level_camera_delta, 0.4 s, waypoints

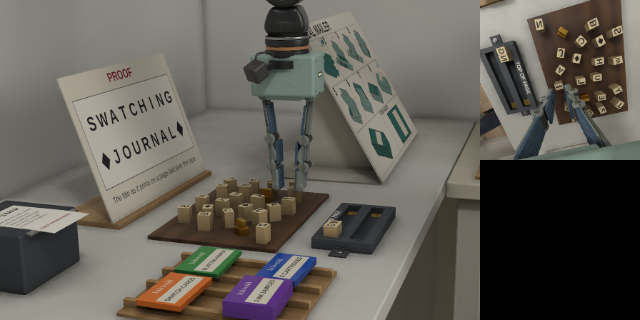R 65 313 1151, 0 100 0, -94 0 35, 22. Camera 377, -1 24 97, 100 3 0

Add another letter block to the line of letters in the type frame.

R500521500500500500500
